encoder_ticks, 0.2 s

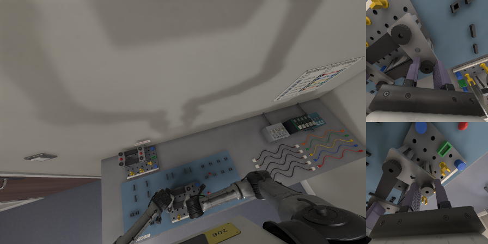R joints 9 23 -92 106 8 -83 -47, 92 -36 144, 0 0 -100, -67 -74 0, 31. L joints -8 26 -58 108 7 -82 18, 165 102 145, -1 0 -100, 67 74 -1, 31. Torso joints 744. Base. Camera 218 -19 1012, 41 -13 -90, -30 -95 0
2150,2315,997,3256,2142,1109,1516,31,1955,2349,1387,3282,2126,1119,2254,31,744,0,0,2048

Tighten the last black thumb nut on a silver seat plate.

2236,2305,894,3256,2186,1124,1293,31,1877,2297,1496,3282,2081,1113,2466,31,744,0,0,2048
